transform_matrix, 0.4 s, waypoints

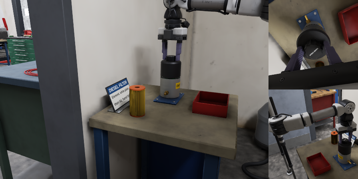R 723 440 184, -1 0 -100, -37 -93 0, 51. Base. Camera -194 339 324, 92 27 -30, 28 -96 -1
matrix: 0.931 -0.366 -0.005 0.723 -0.366 -0.931 0.004 0.440 -0.006 -0.002 -1.000 0.184; gripper: 0.051
base: 0.000 0.000 0.000

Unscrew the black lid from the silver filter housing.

matrix: 0.931 -0.364 -0.004 0.722 -0.364 -0.931 0.003 0.441 -0.005 -0.002 -1.000 0.184; gripper: 0.005
